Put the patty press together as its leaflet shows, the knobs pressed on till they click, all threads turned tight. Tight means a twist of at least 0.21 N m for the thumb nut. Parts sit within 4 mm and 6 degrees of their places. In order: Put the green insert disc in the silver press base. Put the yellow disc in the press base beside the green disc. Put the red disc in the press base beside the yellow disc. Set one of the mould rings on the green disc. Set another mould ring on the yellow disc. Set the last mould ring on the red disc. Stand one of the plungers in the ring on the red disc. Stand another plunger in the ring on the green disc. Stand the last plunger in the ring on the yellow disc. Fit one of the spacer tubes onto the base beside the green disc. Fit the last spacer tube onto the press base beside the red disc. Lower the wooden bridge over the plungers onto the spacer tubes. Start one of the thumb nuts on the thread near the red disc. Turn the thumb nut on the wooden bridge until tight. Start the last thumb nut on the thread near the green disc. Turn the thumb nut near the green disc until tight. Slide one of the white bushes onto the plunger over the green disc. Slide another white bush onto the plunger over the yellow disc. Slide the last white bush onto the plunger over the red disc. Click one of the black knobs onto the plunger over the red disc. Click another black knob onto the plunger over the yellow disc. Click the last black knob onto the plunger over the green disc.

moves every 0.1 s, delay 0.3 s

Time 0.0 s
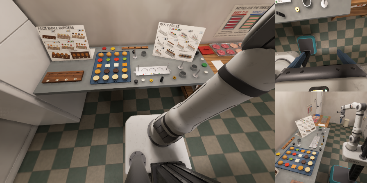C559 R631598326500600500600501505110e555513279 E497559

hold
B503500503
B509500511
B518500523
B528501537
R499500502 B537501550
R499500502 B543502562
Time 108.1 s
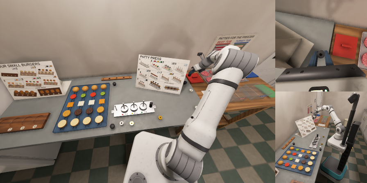C552 R626639411485592536592500539023e589551319 E515552

R445488462499503500500
R437495469499503501500
R434498474500503501500
R434500476500503501500
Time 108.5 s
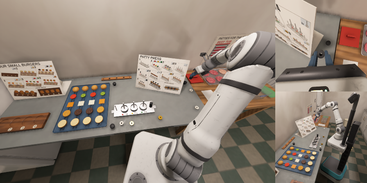C552 R613629390486592537593499537023e579532302 E515552

R434500476500503500500
R434500475499502500500
R434500475500502501500
R434500475500503501500
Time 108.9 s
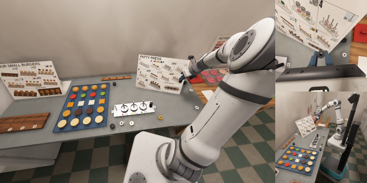C552 R587628380488592537595500532023e564522289 E515552

R434500476500503501500
R433500476499503501500
R434500476499503501500
R434499476500503501500
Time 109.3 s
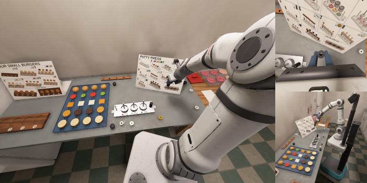C552 R560628370490592538596499528023e553517277 E515552

R434499476500502501500
R433499476500502501500
R434500476500503501500
R434500476500503501500
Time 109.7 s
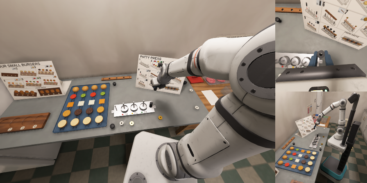C552 R533628360491592538597499524023e546515267 E515552

R433500475499503501500
R433500476499503501500
R433500476499503501500
R433500476499503501500
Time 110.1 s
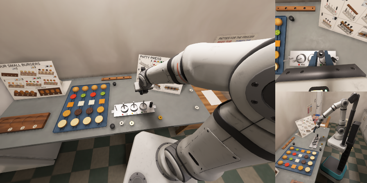C552 R507628350493592539598499520023e543514263 E515552

R433501476500503500500
R435503477500503500500
R441507479
R462514487499501501500
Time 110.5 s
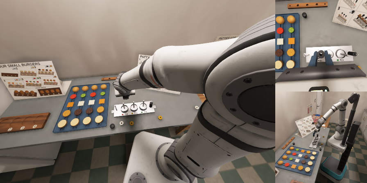C552 R480628340494592539599500515023e536515266 E515552

R483520495
R497515501
R500506501
hold
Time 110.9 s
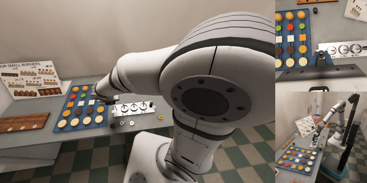C552 R461632333495592539599500513023e524518270 E515552

hold
hold
R502505502
R504511502
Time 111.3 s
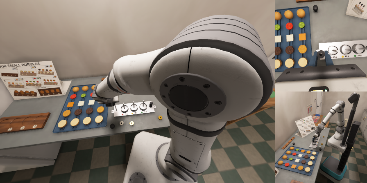C552 R461635333495592538599500513023e521519272 E515552

R504513502
R502511501
R501509500
R500507500
R500504500
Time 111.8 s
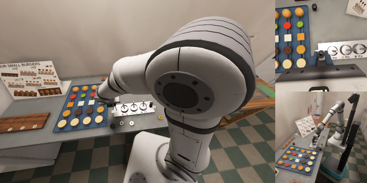C552 R462639334495592538599500513023e520520273 E515552

hold
hold
hold
R500503500
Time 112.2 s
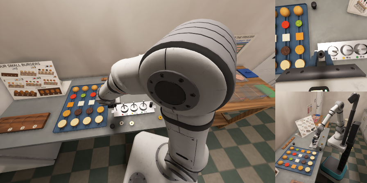C552 R462642334495592538599500513023e518520274 E515552

R500506500
R500508500
R500507500
hold
hold
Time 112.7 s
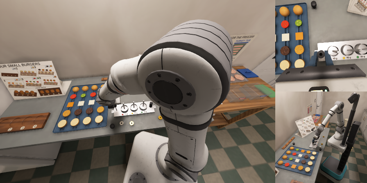C552 R462643334495592538599500513023e517521275 E515552

hold
R500510500
R500520500
R500529500
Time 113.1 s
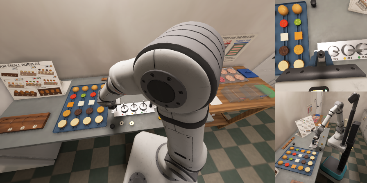C552 R462645334495592538599500513023e516521276 E515552

R499530500
R500525500
R500516500500500500510
R500507500
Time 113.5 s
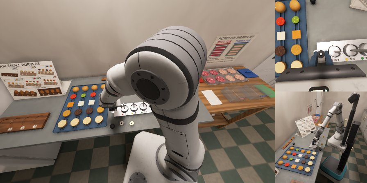C552 R462651334495592538599500513023e512524279 E515552

hold
hold
hold
hold
